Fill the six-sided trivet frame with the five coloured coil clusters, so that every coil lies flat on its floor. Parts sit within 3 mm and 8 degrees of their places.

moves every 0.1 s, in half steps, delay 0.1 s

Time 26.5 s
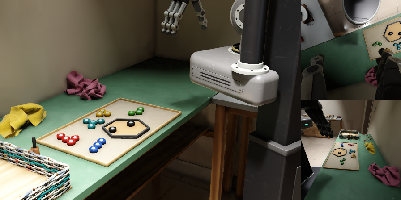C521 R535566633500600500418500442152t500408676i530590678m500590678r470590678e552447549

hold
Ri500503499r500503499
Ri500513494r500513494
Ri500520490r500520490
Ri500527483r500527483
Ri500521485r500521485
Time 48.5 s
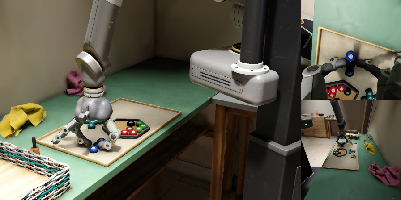C521 R455643526498600501405497530023t500475658i530625657m500522660r470625656e493484503

hold
Rt500504500m500496500
Rt500505500m500495500
Rm500495500
Rt500504500m500495500
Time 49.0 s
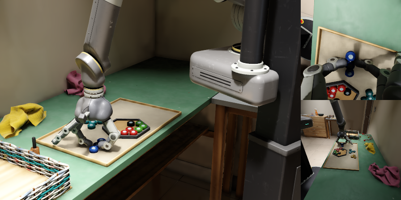C521 R455643526498600501405497530018t500478658i530625657m500519660r470625656e493485504

Rt500499500m500498499r500499501
R500500500t500500499i500495504m500496498r500494505
Ri500493506r500493506
R500498500t500503499i500493506m500496498r500493506
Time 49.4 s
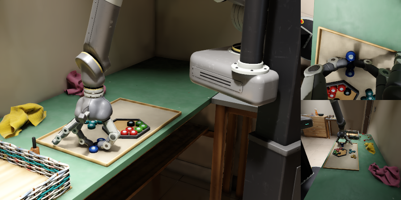C521 R455643526498600501405497530016t500478658i530622659m500518660r470622659e493484504

R500494500t500503499i500492506r500492506
R500486500i500493505r500492506
R502478500i500494504
R502472500i500494504r500495503
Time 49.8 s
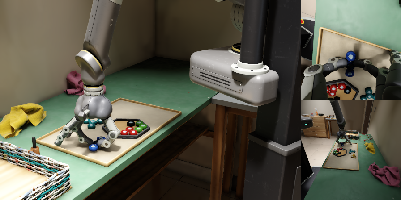C521 R455641526498600501405497530016t500478658i530613666m500518660r470613666e494483503

R500472500e516484484
R500482500
hold
hold
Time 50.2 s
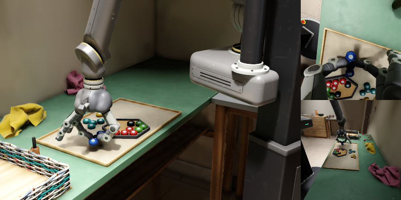C521 R455636526497600501405497530016t500478658i530609669m500518660r470609669e497480501

hold
R508488522500516500500
R518478546500534500500
R528484570500552500500
R534496588500564500500
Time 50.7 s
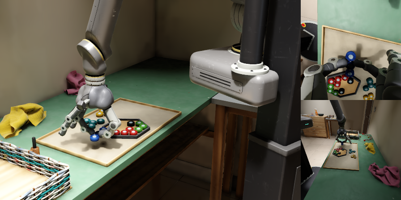C521 R456633531498600501409497542016t500478658i530608669m500518660r470609669e498478502

R536500594500568500500
R538500596500570500500e488510530
R538500596500570500500
R536500594500568500500
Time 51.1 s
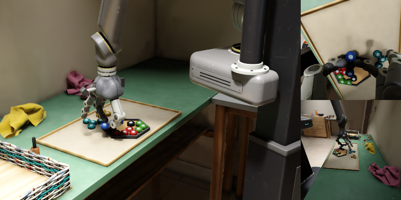C521 R464633552498600502442497582016t500478658i530608669m500518660r470609669e496479510

R532500588502564500500
R530500576502556500500
R522504556500542500500
R514508538500526500500
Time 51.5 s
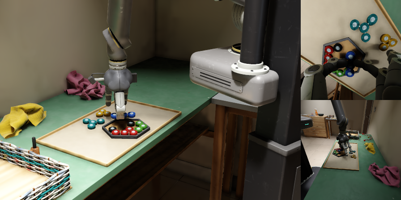C521 R472633571500600503489497599016t500478658i530608669m500518660r470609669e493482517

R508512522502514500500
R504510510502506500500
R502508502
R502508500e494510498
